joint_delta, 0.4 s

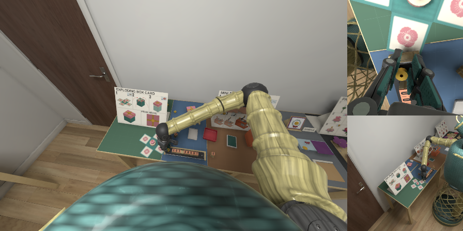R joints 82 21 65 124 -112 -71 51, 453 62 46, -1 0 -100, 84 -55 0, 22. Torso joints 778. Base. Camera 126 1 820, 62 1 -78, 2 -100 0

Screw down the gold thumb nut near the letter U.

R464527538500485465808510 B500500500
